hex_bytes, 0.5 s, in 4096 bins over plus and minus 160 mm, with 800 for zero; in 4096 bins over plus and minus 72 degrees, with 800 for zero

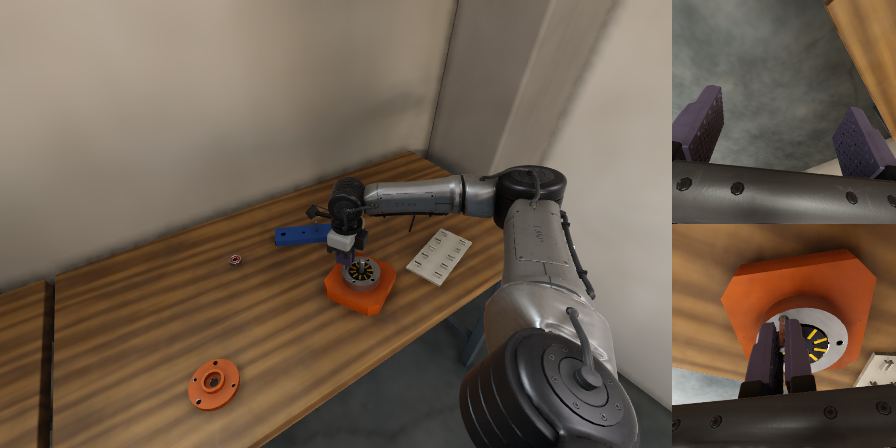R 23 559 535, 0 100 0, 44 0 90, 7. L -366 358 -72, 0 100 0, 26 0 97, 94. Base. Head -75 40. Camera 1516, 0 65 76, 100 0 0

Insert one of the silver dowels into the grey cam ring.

80080A8BF800800800FFF800800800800800800000800800800800800
